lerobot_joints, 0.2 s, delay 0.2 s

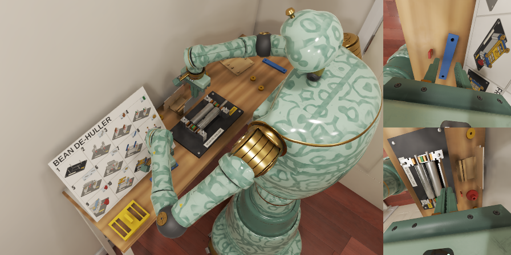R joints 63 7 -68 86 104 -130 26, 443 3 149, 1 -1 -100, 100 1 1, 2. L joints 22 51 -41 113 86 -110 159, 355 290 38, 0 -1 -100, 98 -18 0, 36. Torso joints 433. Base. Camera -138 708 1286, 36 -42 -83, -76 -65 0
{"right_j1.pos": 63.2, "right_j2.pos": 7.0, "right_j3.pos": -68.2, "right_j4.pos": 86.2, "right_j5.pos": 104.1, "right_j6.pos": -129.9, "right_j7.pos": 25.6, "right_grip.pos": 2, "left_j1.pos": 22.4, "left_j2.pos": 51.2, "left_j3.pos": -41.4, "left_j4.pos": 113.2, "left_j5.pos": 86.0, "left_j6.pos": -110.0, "left_j7.pos": 158.5, "left_grip.pos": 32, "t1.pos": 433.3, "forward.pos": 0.0, "left.pos": 0.0, "turn_left.pos": 0.0}

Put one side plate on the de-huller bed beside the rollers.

{"right_j1.pos": 59.9, "right_j2.pos": 7.8, "right_j3.pos": -68.9, "right_j4.pos": 88.0, "right_j5.pos": 102.3, "right_j6.pos": -128.7, "right_j7.pos": 26.3, "right_grip.pos": 0, "left_j1.pos": 22.4, "left_j2.pos": 51.2, "left_j3.pos": -41.5, "left_j4.pos": 113.2, "left_j5.pos": 85.9, "left_j6.pos": -110.0, "left_j7.pos": 158.5, "left_grip.pos": 32, "t1.pos": 433.7, "forward.pos": 0.2, "left.pos": 0.0, "turn_left.pos": 0.0}
